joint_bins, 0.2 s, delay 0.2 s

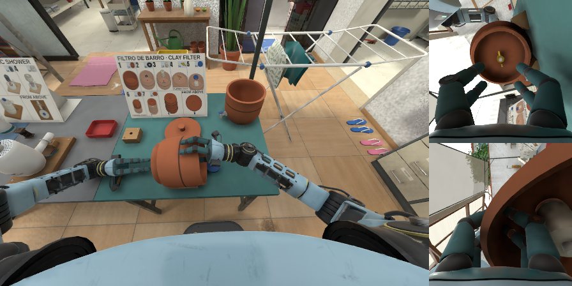R joints 17 30 -51 103 -38 41 -105, 372 87 187, 1 97 23, 0 23 -97, 1, tips 18 -9 130, 19 9 130, -19 8 130, -19 -9 131. L joints 44 62 -94 64 6 94 15, 375 266 79, -1 -99 13, 44 -12 -89, 50, tips 18 33 131, 19 -33 131, -19 -32 131, -19 34 131. Torso joints 682. Base. Camera 123 -2 590, 55 -3 -83, -5 -100 0

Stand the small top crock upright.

130 130 129 136 128 124 134 0 128 128 128 128 128 128 128 128 128 128 128 128 128 128 128 128 128 128 128 113 128 128 128 128 128 128 128 128 128 128 128 128 128 128 128 128
